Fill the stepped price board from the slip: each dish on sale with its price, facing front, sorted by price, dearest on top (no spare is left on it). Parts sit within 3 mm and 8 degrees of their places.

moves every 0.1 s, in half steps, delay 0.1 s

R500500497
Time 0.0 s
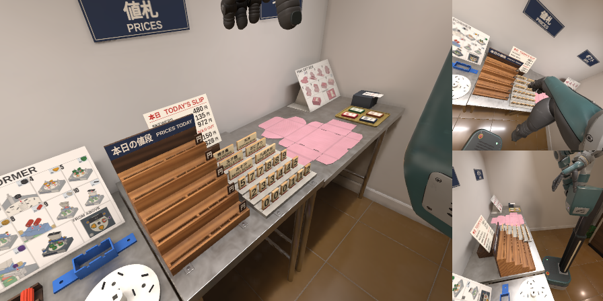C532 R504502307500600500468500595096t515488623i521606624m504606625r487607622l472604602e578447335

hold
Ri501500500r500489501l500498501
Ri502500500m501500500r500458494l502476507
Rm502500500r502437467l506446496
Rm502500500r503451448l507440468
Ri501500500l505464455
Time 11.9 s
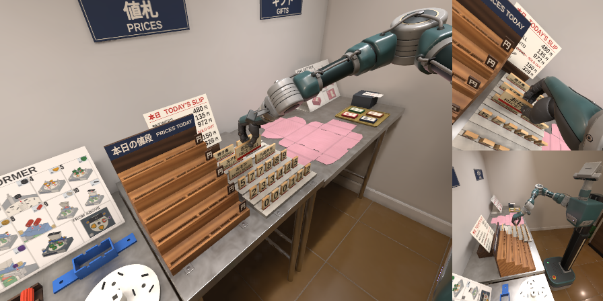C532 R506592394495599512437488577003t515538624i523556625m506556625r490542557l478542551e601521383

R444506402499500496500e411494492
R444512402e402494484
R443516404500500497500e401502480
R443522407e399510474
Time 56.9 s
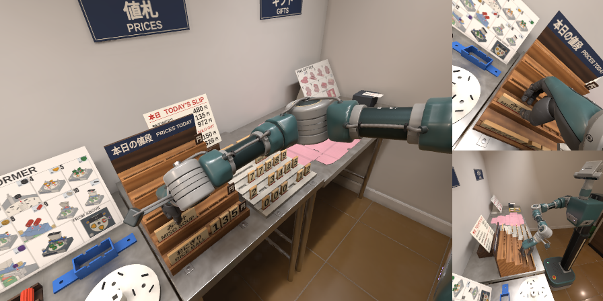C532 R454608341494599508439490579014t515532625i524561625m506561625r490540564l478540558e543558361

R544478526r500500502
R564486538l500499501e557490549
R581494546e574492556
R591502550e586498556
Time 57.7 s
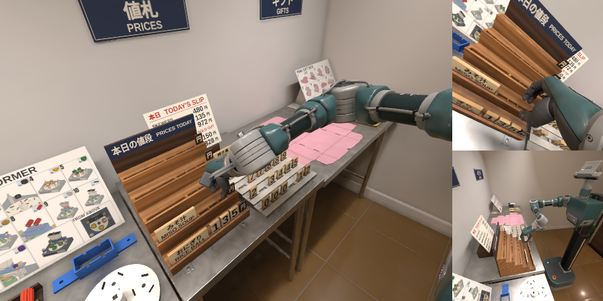C532 R489606360493599510439488578022t515528625i523565625m506565625r490540566l478539560e577557381

R596516549e613496525
R596516549500500500500e615496515
R596516549e619494507
R596516549e622492499
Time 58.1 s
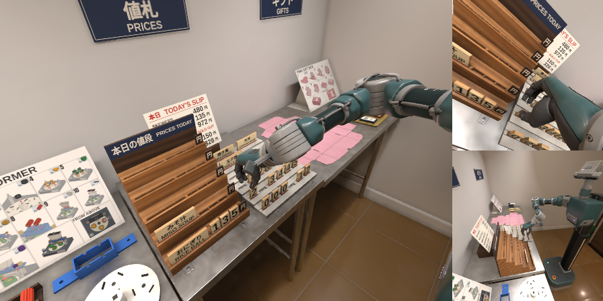C532 R513610373493599510439488578022t515528625i523565625m506565625r490540566l478539560e602556385

R596516549500498500500e626490488
R596518549e623488478
R594520550503500500500e620486470
R591520550e609484463
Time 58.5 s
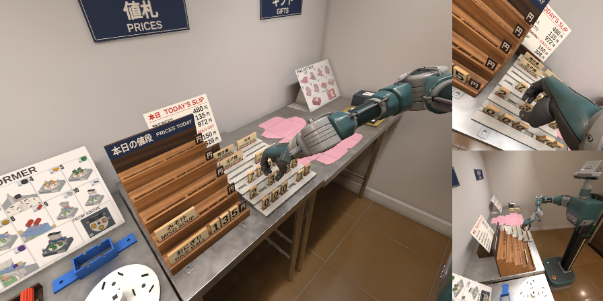C532 R534615384493599511438487577022t515528625i523565625m506565625r490540566l478539560e629553380

R590520548
R583520546
R574520543
R556518534
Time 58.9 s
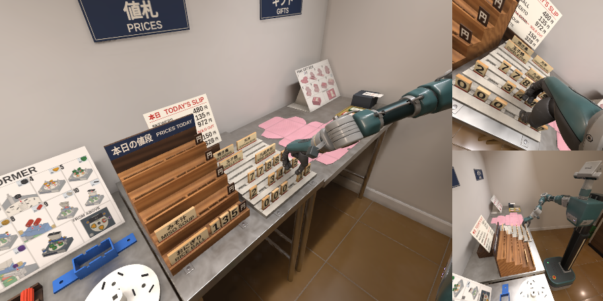C532 R550619393493599511438487577022t515528625i523565625m506565625r490540566l478539560e648550371

R537516524500500500500
R520508512
R508502504
hold
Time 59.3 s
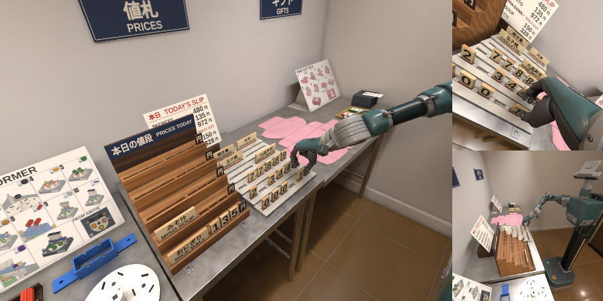C532 R555621397493599511438487577022t515528625i523565625m506565625r490540566l478539560e653549368

hold
hold
hold
R496500495
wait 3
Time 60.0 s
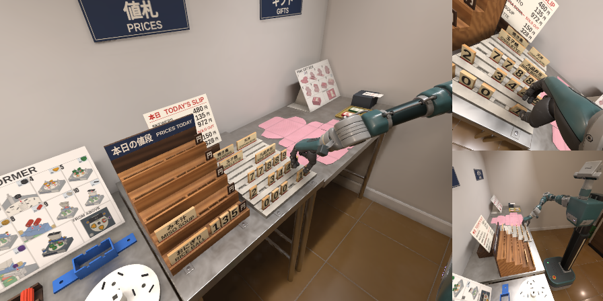C532 R555621397493599511438487577022t515528625i523565625m506565625r490540566l478539560e652549368

R502510499
R503524497
R503526497
R500522497t500504500i500498500m500497500
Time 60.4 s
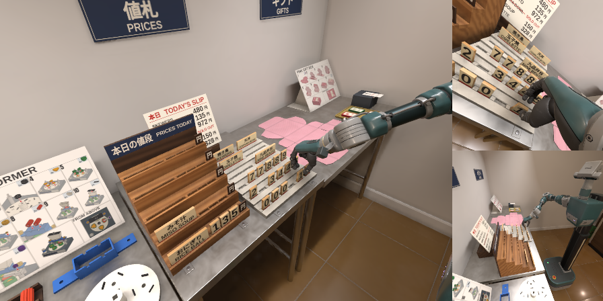C532 R555625397493599511438487577022t515528625i523565625m506565625r490540566l478539560e652550369

R500514497t501504500i500499500m500499500
Rt501510498i500496499m500496499r500500499l500500499
Rt500501500i500499500m500499500r500500501l501500500
Rt500505499i500498500m500497499r500500499l501500499
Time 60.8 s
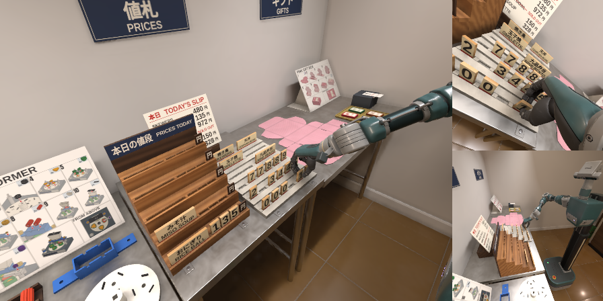C532 R556627397493599511438487577012t515535624i523562625m506562625r490540565l478539559e651551369

Rt500499501i500500501m500499501r500500501l500500501
Rt500503500i500496500m500496500
Rt500503500i500495500m500496500
Rt500504500i500495500m500495500
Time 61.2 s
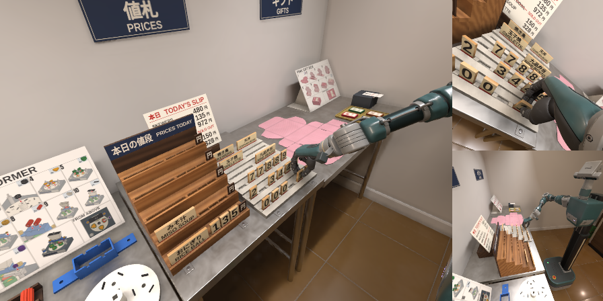C532 R556627397493599511438487577008t515536624i523560625m506559625r490540566l479539560e651551369

Rt500499500i500495500m500495500
Rt500504499i500498499m500499499r500500499l500500499
Rt501511496i499496498m500497498r500500497l501500497
R499500498t502518493i499495497m500495496
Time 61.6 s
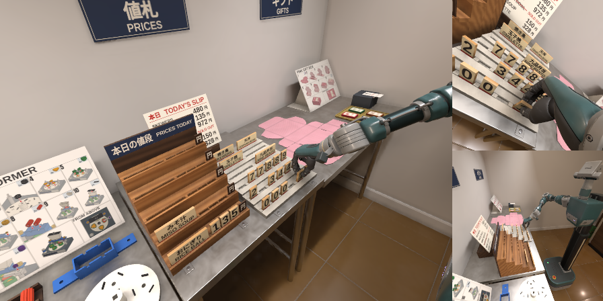C532 R556627397493599511438487577005t515536625i524556625m506557625r490540566l478539559e651551369

Ri499493497m499493496r500500497l501501497
R497496497i499492497m499492496r500500497l501500497
R497482497r500500497l500500498
R493464495r500500497l500500498
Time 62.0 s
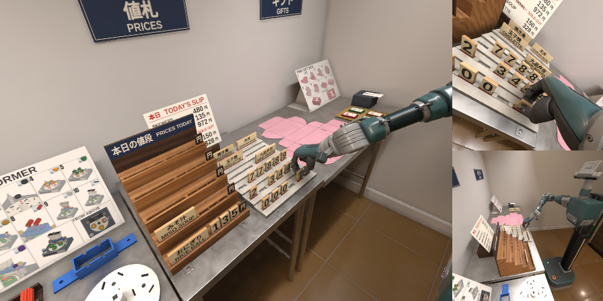C532 R555627397493599511438487577003t516539623i524557625m506557625r490540562l479539555e651551369

R478452489r500500497l500500498
R461448480
R443450474i498492497r500501498l500501498e459494528
R431452466
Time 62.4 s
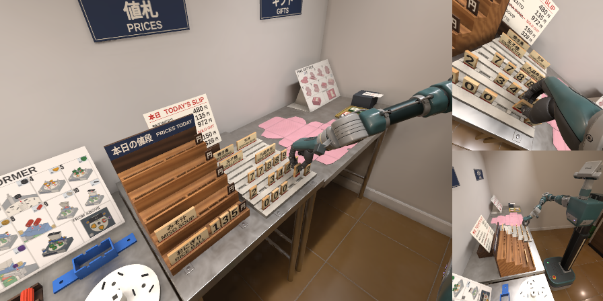C532 R549617394493599511438487577003t516539623i524557625m506557625r491540558l479539553e647549372

R423456459
R418462453499500498500r499501499l500501499
R413470447e403502540
R411476444
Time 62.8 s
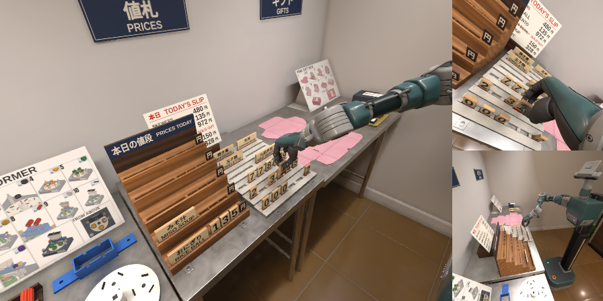C532 R532608386493599510438488578003t516539623i524557625m506557625r490541557l478541552e628550381

R407482442r500502499l500501499
R405488440499500498500
R405494440e378508508
R404498441e381508499
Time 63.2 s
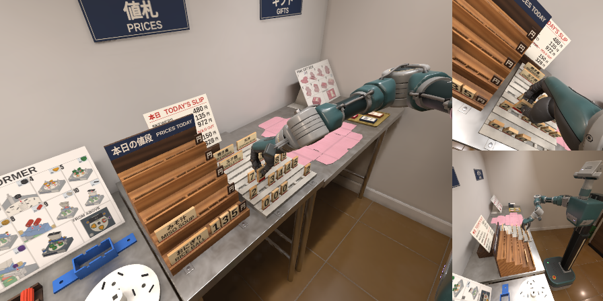C532 R512605373494599509438489578003t516539623i524557625m506557625r490543556l478542551e602552385

R404502444e387508491
R405506446e392514481
R409508450e400514475
R412512455e409514470
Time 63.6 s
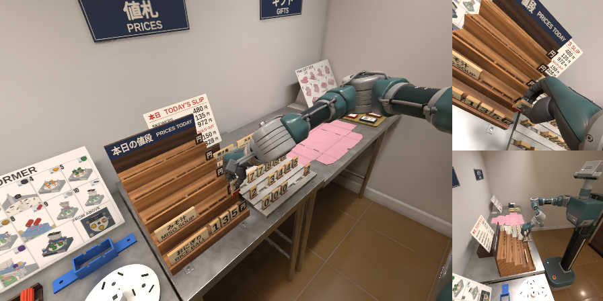C532 R490605362494599509438489578003t516539623i524557625m506557625r490543556l478542551e577555381

R420512462e421510469
R431514468e434510469
R448512477
R465510485
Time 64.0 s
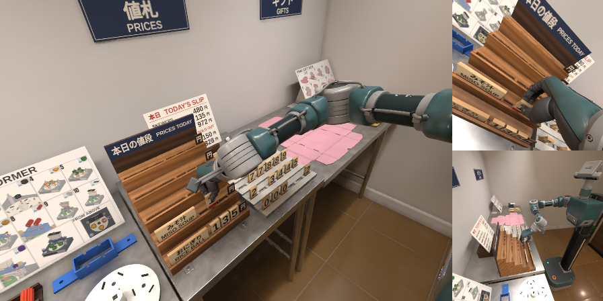C532 R474609355494599509438489578003t516539623i524557625m506557625r490543556l478542551e562557375

R482504491
hold
hold
hold
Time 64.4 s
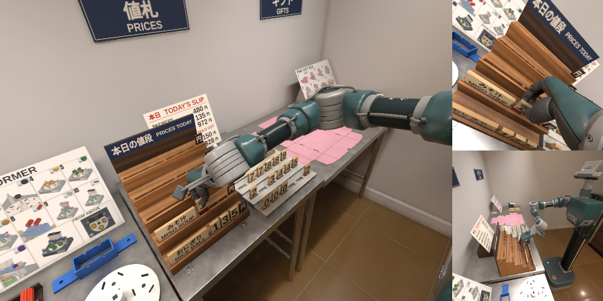C532 R470609354494599509438489578003t516539623i524557625m506557625r490543556l478542551e560558374

hold
hold
R502502499497496503500
R503506500495494504500
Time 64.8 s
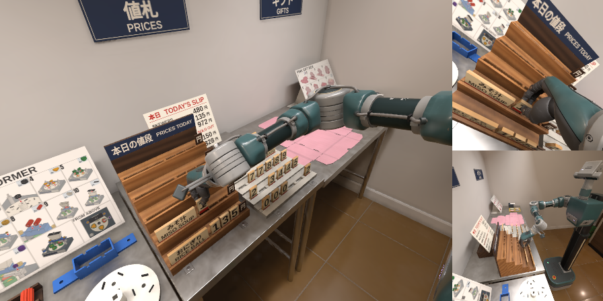C532 R471610354493599508437489577003t516539623i524557625m506557625r490543556l478542551e561558374

R504508502
R502508499
R499510496
R500512497
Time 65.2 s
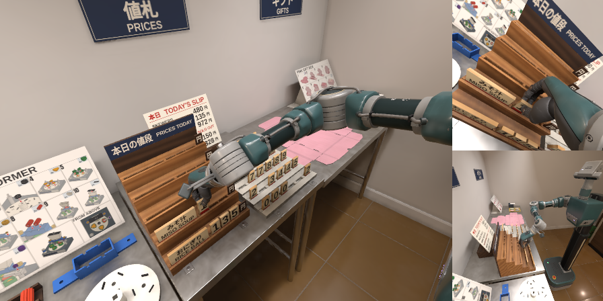C532 R471612354492599507436490576003t516539623i524557625m506557625r490543556l478542551e562559375

R499510498
R500508497
R500510497
R500514497
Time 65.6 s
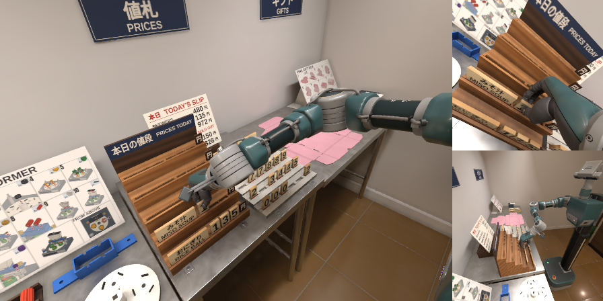C532 R471613354492599507436489576003t516539623i524557625m506557625r490543556l478542551e562560374

R500500497500500500500
hold
hold
hold
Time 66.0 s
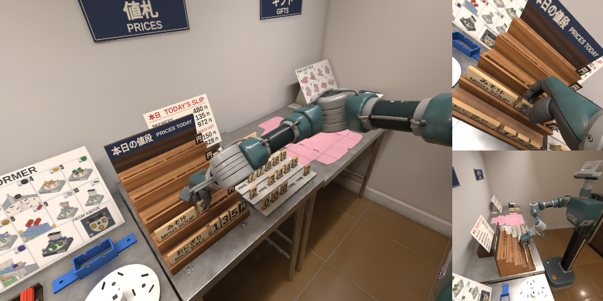C532 R471613354492599507436490576003t516539623i524557625m506557625r490543556l478542551e562560374

hold
Rt500514495i498491497
R499498498t500509497i499494498m500495498
Rt500502500i500499500m500499500
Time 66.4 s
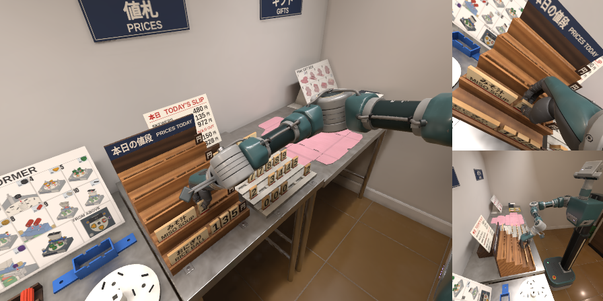C532 R471613354492599507436489576003t516539624i524557625m506557625r490543556l478542551e563560374

Rt500499500i500501500m500501500
Ri500502500m500501500
Rt500499499i500502499m500502499
Ri500502500
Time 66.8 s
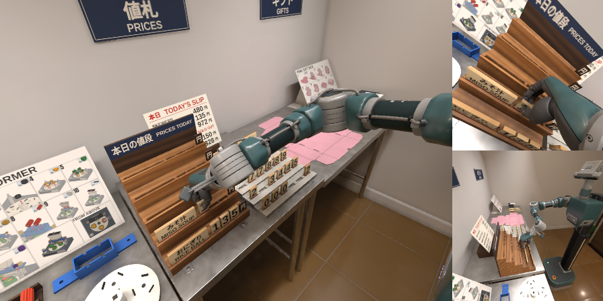C532 R471613354492599507436489576007t516537624i524559625m506559625r490543556l478542551e562560374

Rt500499500i500501500m500501500
Rt500498500r500499501l500499501
R500496497t500497501i500501500m500501501r500499502l501497503
R500482497r500498506l500499504
